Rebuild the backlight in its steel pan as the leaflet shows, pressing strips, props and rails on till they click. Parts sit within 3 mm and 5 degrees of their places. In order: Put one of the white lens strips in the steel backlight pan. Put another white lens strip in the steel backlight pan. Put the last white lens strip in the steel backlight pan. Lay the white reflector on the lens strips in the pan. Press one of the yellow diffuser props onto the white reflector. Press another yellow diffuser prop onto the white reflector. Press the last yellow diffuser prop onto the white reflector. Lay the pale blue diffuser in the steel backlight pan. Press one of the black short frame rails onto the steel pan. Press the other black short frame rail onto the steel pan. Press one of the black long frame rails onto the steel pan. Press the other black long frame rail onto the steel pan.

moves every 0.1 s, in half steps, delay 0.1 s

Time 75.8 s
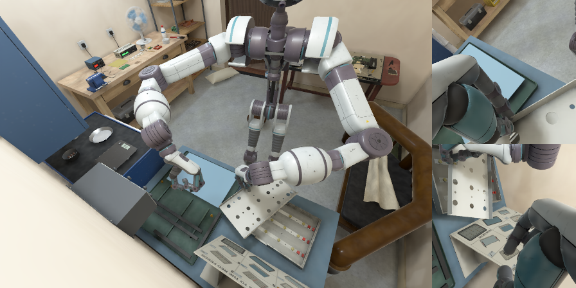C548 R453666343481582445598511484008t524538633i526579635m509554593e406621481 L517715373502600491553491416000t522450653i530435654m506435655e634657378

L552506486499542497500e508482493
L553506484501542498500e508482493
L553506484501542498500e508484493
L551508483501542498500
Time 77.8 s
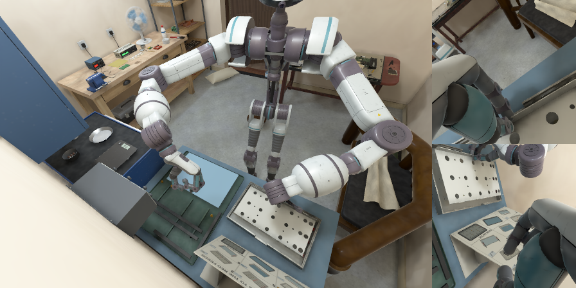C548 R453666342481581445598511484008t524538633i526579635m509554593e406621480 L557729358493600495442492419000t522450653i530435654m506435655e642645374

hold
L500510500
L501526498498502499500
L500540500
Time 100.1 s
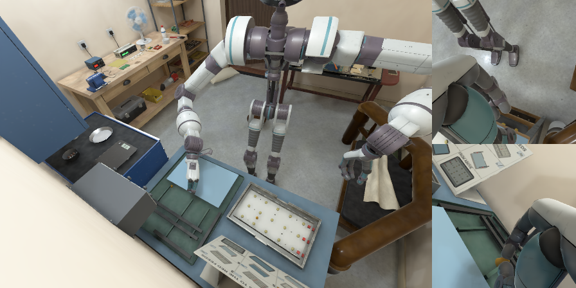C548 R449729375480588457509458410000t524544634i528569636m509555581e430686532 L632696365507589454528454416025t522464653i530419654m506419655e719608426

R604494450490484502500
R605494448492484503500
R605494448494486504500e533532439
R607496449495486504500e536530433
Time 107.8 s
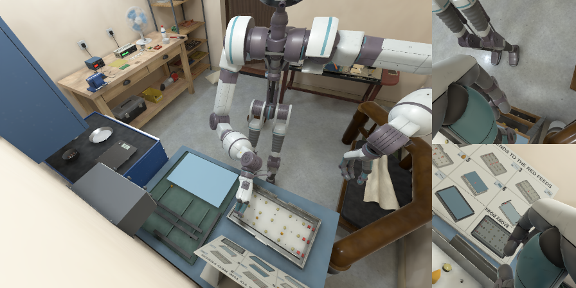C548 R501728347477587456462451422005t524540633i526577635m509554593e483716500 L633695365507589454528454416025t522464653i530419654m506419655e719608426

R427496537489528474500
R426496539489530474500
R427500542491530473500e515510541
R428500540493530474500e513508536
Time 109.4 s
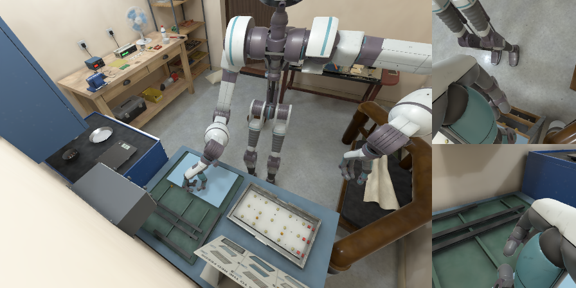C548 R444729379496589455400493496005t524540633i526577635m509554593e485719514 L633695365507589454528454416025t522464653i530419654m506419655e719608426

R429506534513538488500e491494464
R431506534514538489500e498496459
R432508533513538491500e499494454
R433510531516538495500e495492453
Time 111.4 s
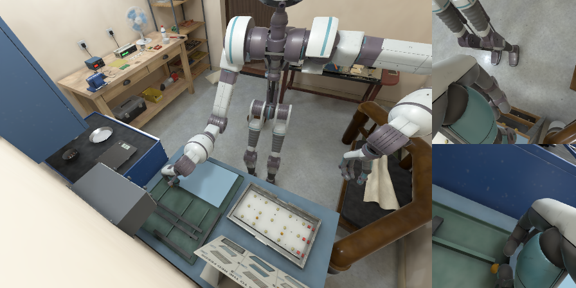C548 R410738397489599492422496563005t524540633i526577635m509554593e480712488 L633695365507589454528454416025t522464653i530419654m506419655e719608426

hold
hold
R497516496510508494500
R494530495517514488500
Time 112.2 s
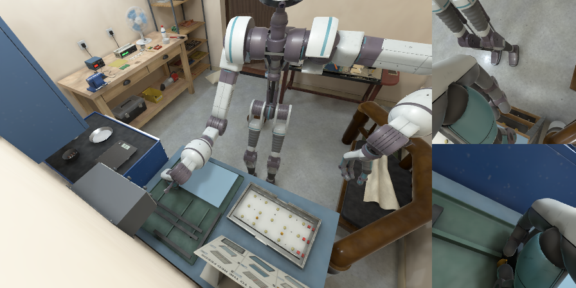C548 R409745396495600502427495568005t524540633i526577635m509554593e480709481 L632696364507589455528454415025t522464653i530419654m506419655e719608426

R502498501
Rt500501500i500499500
Rt500505500i501495500
hold
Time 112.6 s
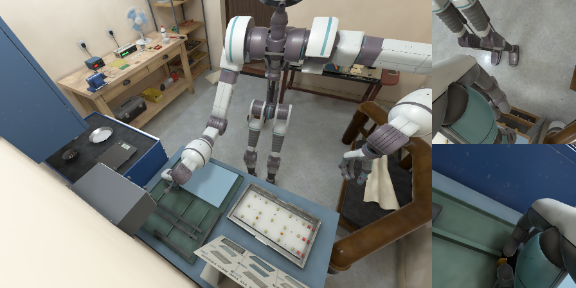C548 R409745397494600502427495568003t524541633i527575635m509554593e480709481 L633696365507589454528454416025t522464653i530419654m506419655e719608426

Rt500504500i500495500
Rt500503500i500495500
Rt500503500i501495500
Rt500499499i500499499
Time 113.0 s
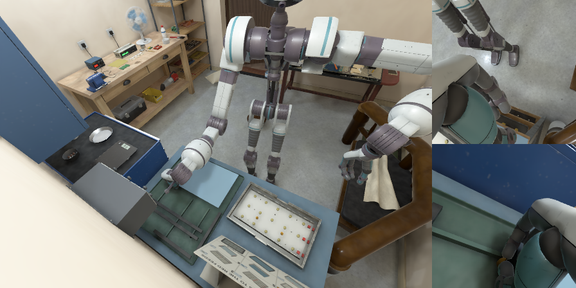C548 R409744397494600501427495568000t524545634i527570636m509554593e480709481 L633695365507589454528454416025t522464653i530419654m506419655e719608426

Rt501502498i501498498m500500497
Rm500499496
R498492499t500504499i500496499m500499496
R498484499m500500496e489496499
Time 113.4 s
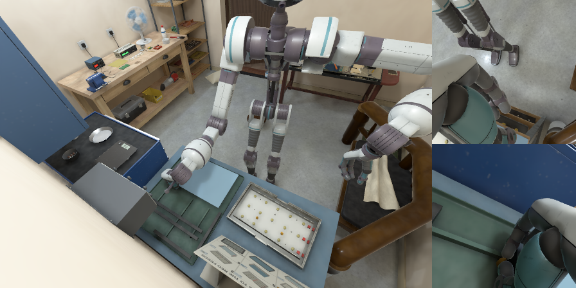C548 R409744397494600501427495568000t524544633i527571636m509553589e480709481 L633696365507589454528454416025t522464653i530419654m506419655e719608426

R498474499t500503499i500497498m500500496
R500472500t500502499m500500496
R501480498i500498499m500501497
R500490500m500501499
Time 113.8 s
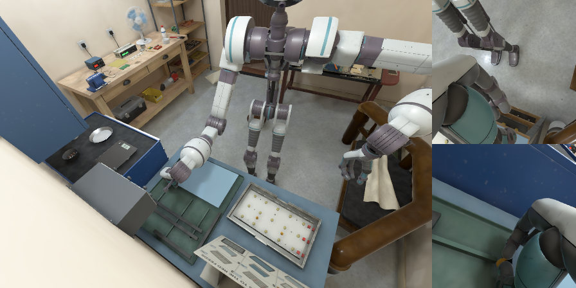C548 R409739396494600501427495568000t524544633i527570635m509554584e478708480 L632695365507589454528454416025t522464653i530419654m506419655e719608426

hold
Rm500500501
hold
R519494494495494502500
R551484483484482505500
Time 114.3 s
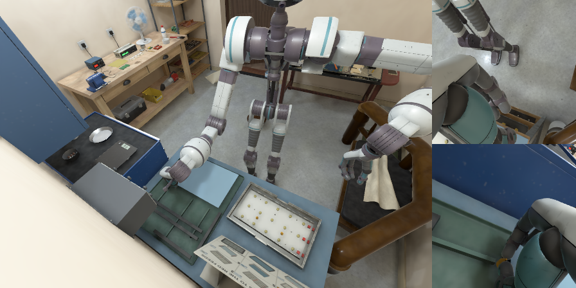C548 R409739397494600501427495568000t524544633i527570636m509554585e478709481 L632695365507589454528454416025t522464653i530419654m506419655e719608426

R582478476476472508500
R591476475473470509500e543534560
R592480473474468511500t501503499i501497499e539530560
R593484471474468511500i501497498e537526559
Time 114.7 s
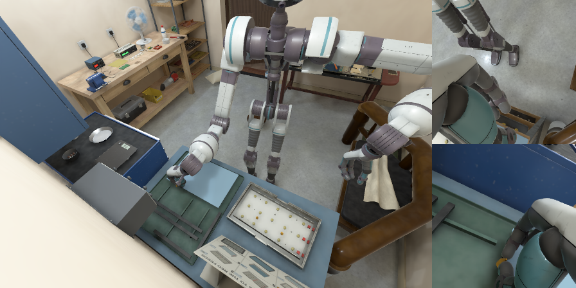C548 R424735391490598484416500554000t524544633i527570636m509554585e487715492 L633696365507589454528454416025t522464653i530419654m506419655e719608426

R597488468476466512500t501504498i501496498m500501499e536524557
R600486466478466513500m500501498e531518554
R605488466482464513500m500501497e519514550
R609488466484464514500e484504546
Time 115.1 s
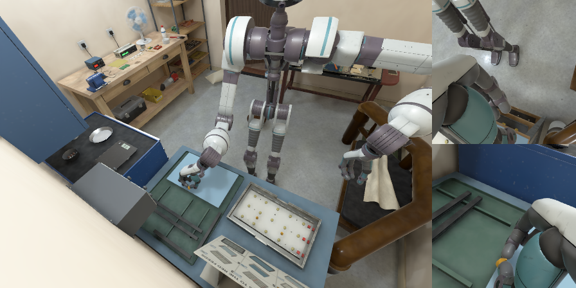C548 R443732384487593467406498533000t525544633i527570636m509555583e493719502 L632695365507589454528454416025t522464653i530419654m506419655e719608426

R612492465487464516500e448494536
R613494463489462517500e440490521
R612494460495462515500e466492505
R616498462499462515500e494498495
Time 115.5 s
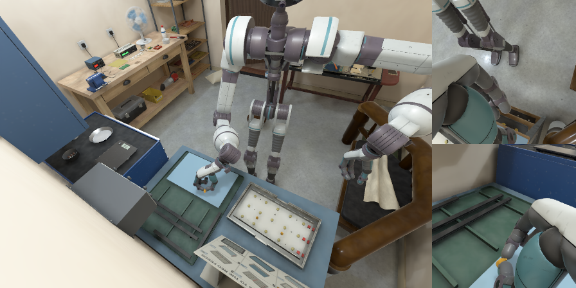C548 R466729376485589456401488509000t525544633i527570636m509555582e485718507 L632695365507589454528454416025t522464653i530419654m506419655e719608426

R617494459502462514500e506498483
R618496461506460514500e507498477
R615496460509462513500e508496466
R613498459512462513500e513494457
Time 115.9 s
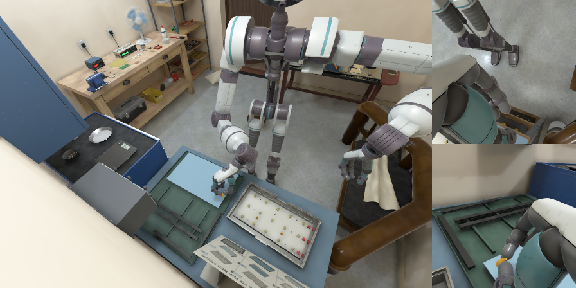C548 R489728368487589455404478483000t525544633i527570636m509555582e486717501 L633696365507589454528454416025t522464653i530419654m506419655e719608426

R610502460515462510500e516492450
R608500460519462507500e519490445
R607502462521464506500e522488439
R603500460522464505500e525486434
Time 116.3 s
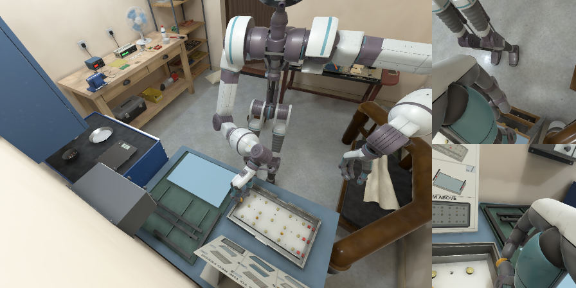C548 R511728360491592463413474457000t525544633i527570636m509555582e490715491 L632695365507589454528454416025t522464653i530419654m506419655e719608426

R600504463526466502500e529484434
R595504463527466500500e532482433
R592504464528468498500e534478432
R590504465528468498500e537476431
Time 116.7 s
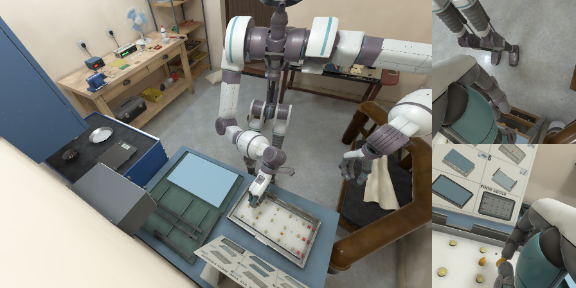C548 R531729353496597478427482434000t525544633i527570636m509555582e497712477 L632695365507589454528454416025t522464653i530419654m506419655e719608426

R576514469526472497500e534478441
R556534477520480497500e528486463
R531540487513488497500
R513524496
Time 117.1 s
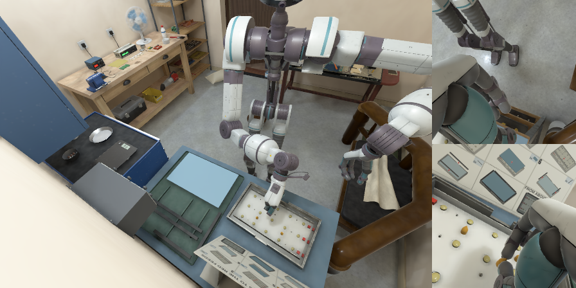C548 R546734348499600494439494421000t525544633i527570636m509555582e503709468 L633696365507589455528454416025t522464653i530419654m506419655e719608426

hold
Rt500503499i500497498
R497502501m500499501
R498504499m500499502
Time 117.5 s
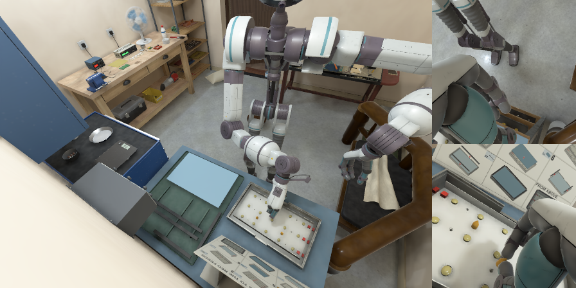C548 R547735348500600494440495420000t525544634i527570636m509555582e503709468 L632695365507589454528454416025t522464653i530419654m506419655e719608426

R498518499m500499503
R498532499498500499500
R497536501
R499528502
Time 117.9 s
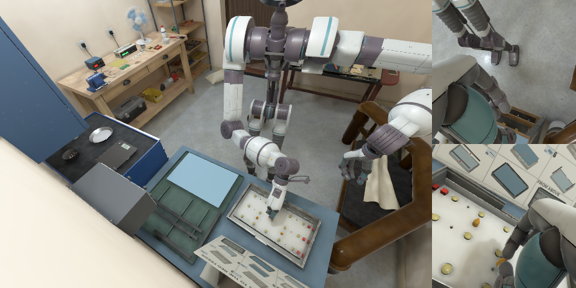C548 R546740348500600494440495420000t524544634i527570636m509554585e503710470 L633696365507589454528454416025t522464653i530419654m506419655e719608426

R500520500
R500516500
hold
R500504500i500498500
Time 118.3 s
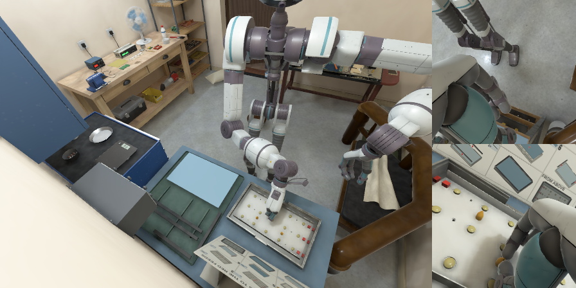C548 R546743348500600494440495420000t524545633i527569635m509554585e503710471 L633695365507589454528454416025t522464653i530419654m506419655e719608426

hold
hold
R500510500t500503499i500497499
R500516500
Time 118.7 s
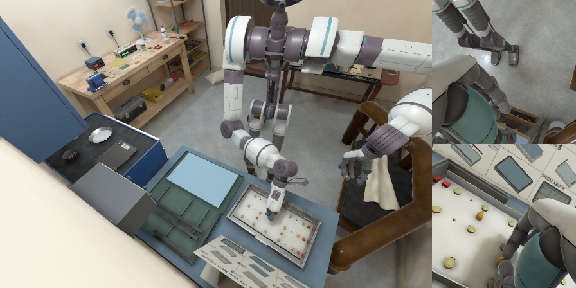C548 R546743348500600493440495420000t524545633i527569635m509554585e503710471 L632696365507589454528454416025t522464653i530419654m506419655e719608426

R500522500500500500500m500500501
R498528499
hold
hold
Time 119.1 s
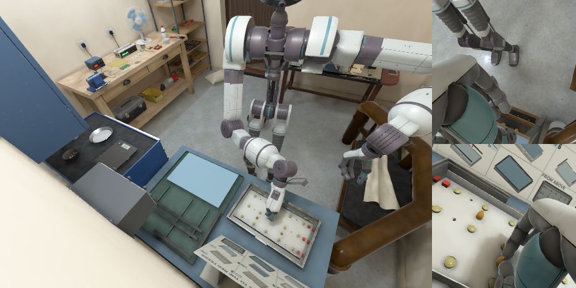C548 R546744348501600492440494420000t524544633i528568633m509554585e503710472 L632695365507589454528454416025t522464653i530419654m506419655e719608426

R502514501t501506498i500497501
R502506501
R502498501t501507497i500496500m500501498e496496494
R502492501
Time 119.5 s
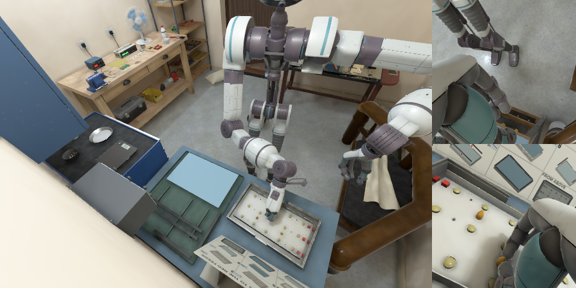C548 R546744348501600492440495420000t524544634i528568633m509554585e503711472 L633696365507589455528454415025t522464653i530419654m506419655e719608426

R502492501t501507496i501494499m500500497
Rt501508496i501494498m500500498
Rm500500497
R500496500i501493496m500501497
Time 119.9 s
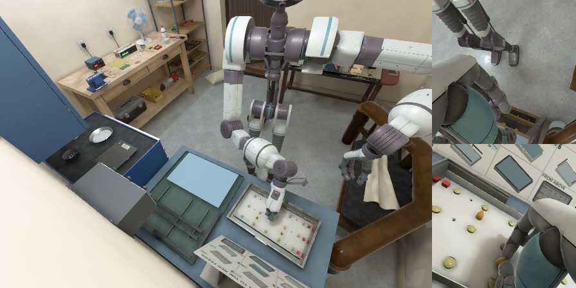C548 R546743348501600493440495420000t524545634i527568635m509555582e502710471 L633695365507589454528454416025t522464653i530419654m506419655e719608426

Rt502509496i502492496
Rt501504498i501496498m499500500 Lt500504500i500497500m500497499
R500504500t499500500i500500501m500499502 Li500496500m500496499
R500504500t500499500i499501500 L481488506501506498500
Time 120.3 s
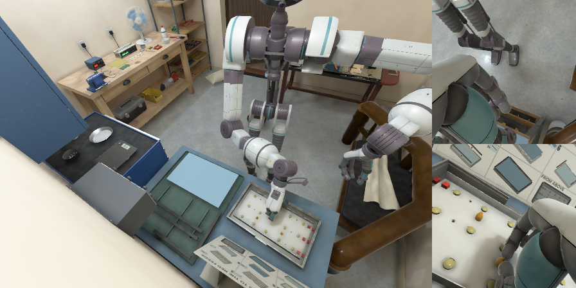C548 R546743348501600493440495420000t524545634i528568635m509555580e502710471 L633695365507589454528454416028t521466653i530418654m506418654e719608426

R500504500 L446466518502514496500
R500496500t500498500i499502500 L413446525505522496500
R500482500i500503501 L401442528505524496500e453526429
R487464507497502501500t500495499i499507500 L399446527505524496500e445524423
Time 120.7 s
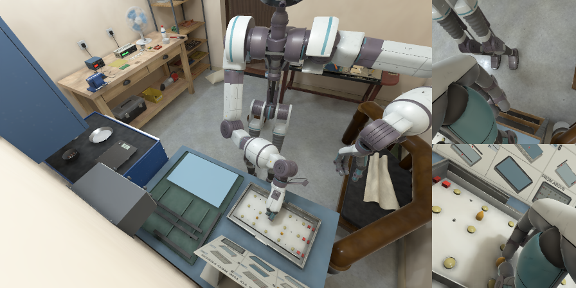C548 R546742348500600493440495420000t523543634i527569635m509555582e503710471 L621688369504589455518455412033t521468653i530415655m506415654e714612417

R467454526492504503500i499509500m500500505 L398450529505522494500
R442454544486508506500t501503500i500501500 L397452531507522495500
R420466560482510509500t500505500i500497500e435518566 L394458532506520496500
R408476566480512508500i500495500e426516579 L393462533505520496500
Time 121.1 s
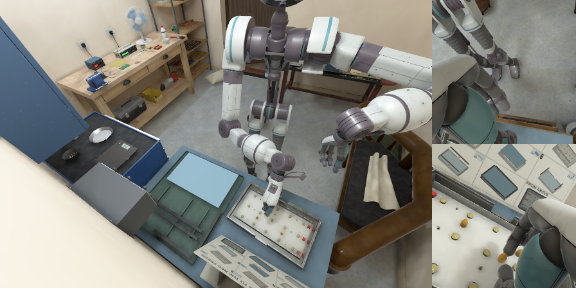C548 R539733353497599486437488423002t524542633i527575635m509555586e495712479 L601678375501591458503458409033t521468653i530415655m506415654e700617400

R403480567479512505500t500502500i501496500e425514585 L391466534503518495500
R405482568480512503500e430510590 L391470534503518495500
R405486568483512503500i500498500e429506592 L391478534505516496500
R403484567483510503500e431498593 L391480534504514497500
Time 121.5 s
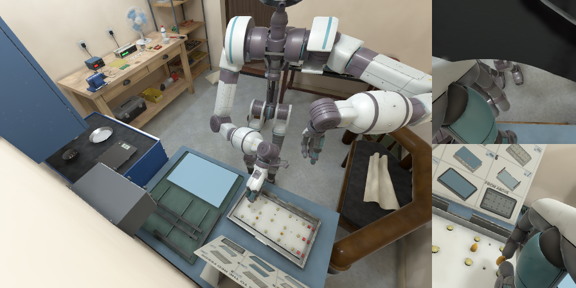C548 R520729366492596473432475431000t524545633i528570635m509555586e480714496 L579672381498592460490460409033t521468653i530415655m506415654e678622384

R401488566484510501500e431492595 L390486536501514498500
R401492566486510497500e432488598 L392492537501514498500
R401492566487508495500e430480597 L391496539501514498500
R401494566489508495500e431474600 L390502540501512498500
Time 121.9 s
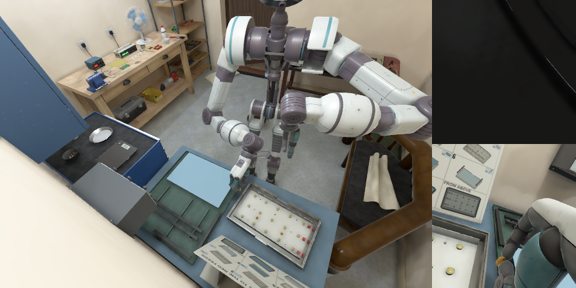C548 R500726379490592463427468439000t524545633i527570635m509555586e466712516 L558669389496592461480461410033t521468653i530415655m506415654e654625372

R401496566489508495500e431466600 L392508541498512499500
R401496566490506493500e431460600 L393514542498512499500
R401500566491506491500i500501500e430452602 L395520543497510501500e378506479
R401500566493504487500e431444600 L396526546496510503500e384480481
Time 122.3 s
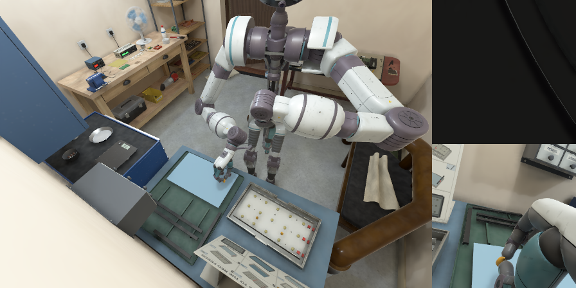C548 R481725392493590457423467445000t524545633i527570635m509555586e452704536 L536671397495592461472461412033t521468653i530415655m506415654e628627366

R400500564493504487500e430432597 L399530545494510504500e388476490
R401504566496504487500e431422595 L401538544494510504500e393498499
R400508568498504486500e431414591 L405548546495510504500e395522507
R401508566499502484500e431404588 L408554548495510506500
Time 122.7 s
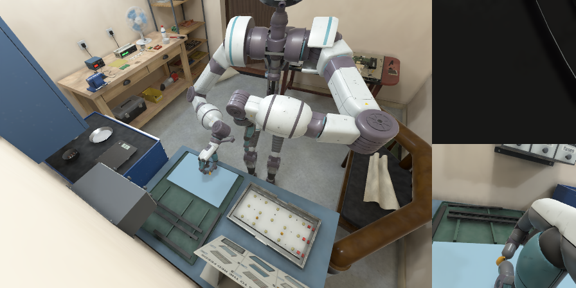C548 R461725405499588453419472448000t524545633i527571635m509555586e439689555 L515677406491590458467458416033t521468653i530415655m506415654e605626366

R401510566500500482500e430392581 L413558548492510507500
R401512566501500480500e431380575 L416562547489512508500
R402516569504498479500e433370565 L419568549488512510500
R402516569505498478500e435362552 L425574550487510512500
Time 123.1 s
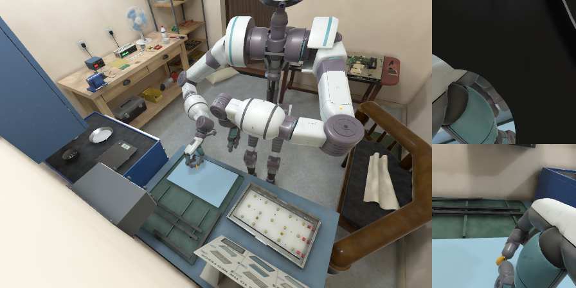C548 R442727419510588453416482448000t524545633i527571635m509555586e425666570 L497689415485587454463452421033t521468653i530415655m506415654e586632370

R402518569506498479500e436354537 L433578549487510512500
R418528559507498481500e452380520 L437586549487512512500e440562539
R440536539505498487500 L438584547485512512500e445562542
R468542524505498491500 L445594551486512513500
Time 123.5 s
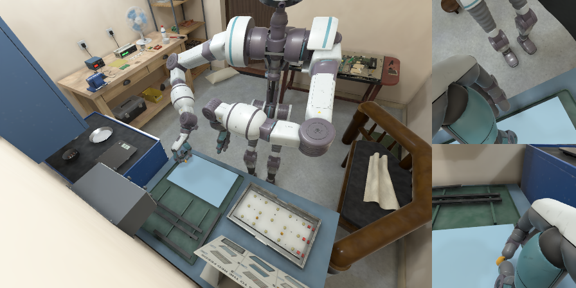C548 R425732432523587456416496446000t524545633i527571635m509555586e416644576 L483704425476581447461442428033t521468653i530415655m506415654e572642378

R486524511 L449594548484512514500
L458588535485512512500
R502500501 L467580517490508511500
L479560501495506506500
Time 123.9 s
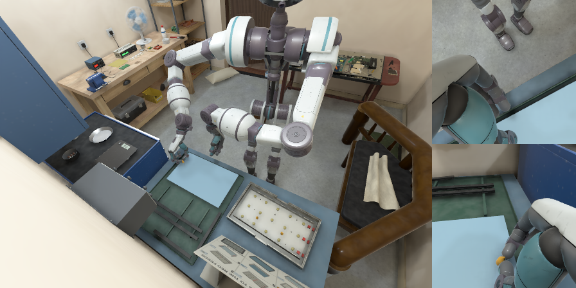C548 R422736434526587458416499446000t524545633i527571635m509555586e416643576 L473722433466573441461432438033t521468653i530415655m506415654e563651385

L490530497
hold
L503502499
hold
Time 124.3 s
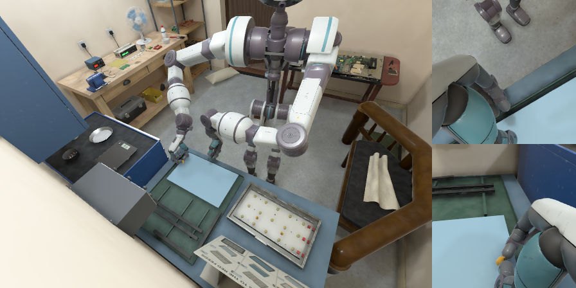C548 R423736434526587458416499446000t524545633i527571635m509555586e416643576 L470728432464572441461430440033t521468653i530415655m506415654e563652387

hold
hold
R532484476492494512500 L539480481507488504500
R564470454486486524500 L578462466515478505500
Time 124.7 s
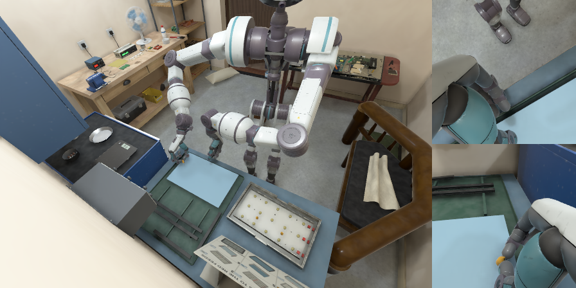C548 R423736434526587458416498446000t524545633i527571635m509555586e417645576 L471728433464572441461431439033t521468653i530415655m506415654e565652385

R589466440482482531500 L606452451519472507500
R593472437483482534500e551602488 L607452449521472506500
R595484436485480533500 L605454448521472506500
R592488434488478532500 L602456449521472506500
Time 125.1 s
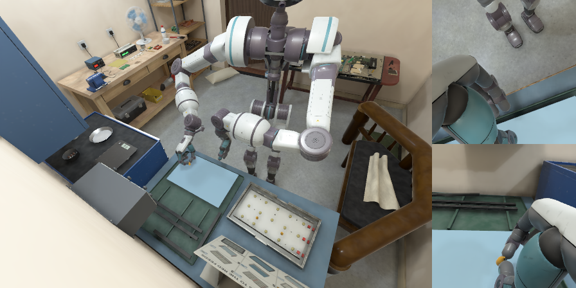C548 R439730422513586450426475438000t524545633i527571635m509555586e426665574 L491719424471578445477438425033t521468653i530415655m506415654e592651375

R596492434493478532500e541588451 L603462451521472506500
R600490432495478531500e533578439 L606464451521472506500
R602490431500476531500e526568428 L610466451519474507500
R602490433503474529500e520558421 L612466452519474507500
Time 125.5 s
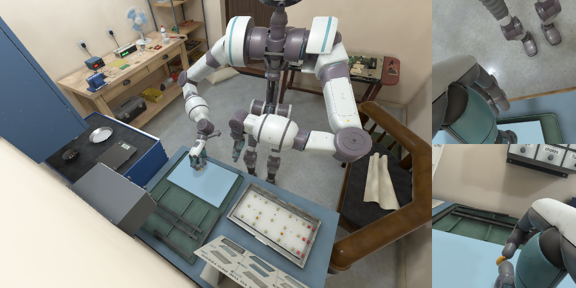C548 R457728408501586448444458429000t524545633i527571635m509555586e433681562 L512711414476584452495449414033t521468653i530415655m506415654e623648372

R601492434506474528500e515550413 L612472456519474507500
R599492434508474524500e512542405 L613474459516474508500
R599492434511474522500e509536395 L615480464515476510500
R601494434515472519500e508528387 L619484469513476509500
